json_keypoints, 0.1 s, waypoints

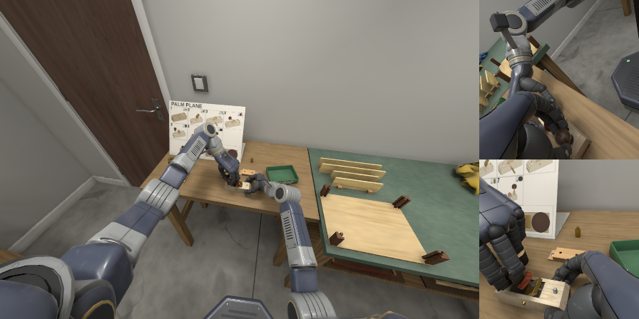R 570 22 23, 6 67 -74, 100 -8 1, 32, tips 15 23 124, 25 70 125, 6 70 125, -10 43 56, -22 42 51. L 573 107 62, 0 0 -100, 44 90 0, 18, tips 15 -30 124, 24 -64 125, 6 -63 125, -10 -42 56, -22 -42 51. Base. Head 6 43. Camera 117 9 625, 72 8 -68, 11 -99 0
{"right": {"points": [563.1, -58.9, 111.7, 544.0, 23.7, 22.8, 595.7, 19.7, 23.1], "thumb": [15.4, 23.2, 124.1], "index": [24.6, 69.7, 125.5], "middle": [6.5, 70.4, 125.3], "ring": [-10.4, 43.1, 55.6], "little": [-22.0, 41.5, 50.7]}, "left": {"points": [572.5, 106.5, 181.6, 581.2, 123.9, 61.6, 564.4, 89.4, 61.5], "thumb": [15.1, -30.2, 123.7], "index": [23.9, -63.6, 124.7], "middle": [5.9, -63.4, 124.8], "ring": [-10.3, -42.0, 56.2], "little": [-21.8, -41.5, 50.8]}, "base": [0.0, 0.0, 0.000], "head": [0.106, 0.751]}

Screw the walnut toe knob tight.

{"right": {"points": [563.5, -58.9, 109.3, 550.7, 23.0, 20.6, 588.1, 20.4, 20.7], "thumb": [19.0, 57.2, 112.0], "index": [22.7, 52.8, 120.5], "middle": [5.7, 55.0, 119.6], "ring": [-10.7, 42.6, 55.9], "little": [-21.6, 41.5, 50.8]}, "left": {"points": [572.3, 105.2, 181.2, 577.7, 116.5, 61.3, 567.6, 95.3, 61.1], "thumb": [14.6, -40.5, 120.7], "index": [22.6, -59.3, 123.2], "middle": [5.9, -58.6, 122.9], "ring": [-9.7, -41.2, 57.3], "little": [-21.1, -40.8, 51.1]}, "base": [0.2, -0.3, 0.000], "head": [0.104, 0.751]}
